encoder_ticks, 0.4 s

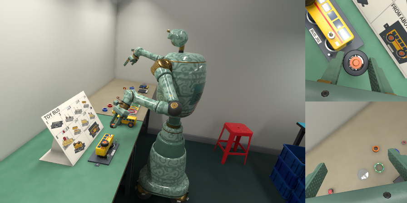R joints 84 13 -58 49 67 -80 -129, 749 -170 328, 64 3 -77, 4 -100 0, 110. L joints -51 19 48 137 50 -97 -88, 125 560 130, 14 50 -85, 97 -25 1, 43. Torso joints 394. Base. Camera -653 1248 720, 54 -75 -37, -78 -62 12
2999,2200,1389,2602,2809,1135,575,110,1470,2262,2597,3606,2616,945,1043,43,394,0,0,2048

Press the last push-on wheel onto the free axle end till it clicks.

2999,2200,1389,2603,2809,1133,575,110,1481,2197,2689,3581,2648,923,1019,34,394,0,0,2048
